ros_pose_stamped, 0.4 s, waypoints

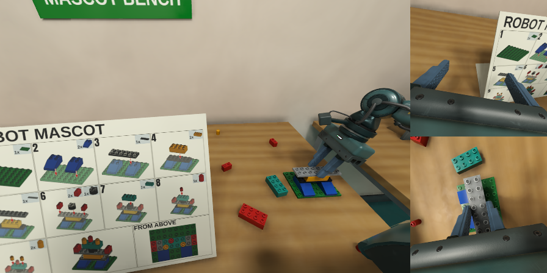R 347 -436 68, 9 33 -94, 97 -24 1, 31. L 372 356 208, 74 -34 -57, -42 -91 -1, 110. Base. Camera 112 -25 416, 79 -25 -57, -30 -95 0
right_pose: {position: {x: 0.3466, y: -0.4358, z: 0.0676}, orientation: {x: -0.777, y: -0.606, z: -0.138, w: 0.102}}
right_gripper: {position: 0.0306}
left_pose: {position: {x: 0.3717, y: 0.3564, z: 0.2081}, orientation: {x: 0.865, y: -0.193, z: 0.452, w: 0.098}}
left_gripper: {position: 0.1100}
base: {forward: 0.0000, left: 0.0000, turn_left: 0.000}

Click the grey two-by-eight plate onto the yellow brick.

right_pose: {position: {x: 0.3467, y: -0.4358, z: 0.0631}, orientation: {x: -0.777, y: -0.606, z: -0.135, w: 0.105}}
right_gripper: {position: 0.0000}
left_pose: {position: {x: 0.3728, y: 0.3555, z: 0.2082}, orientation: {x: 0.866, y: -0.193, z: 0.451, w: 0.097}}
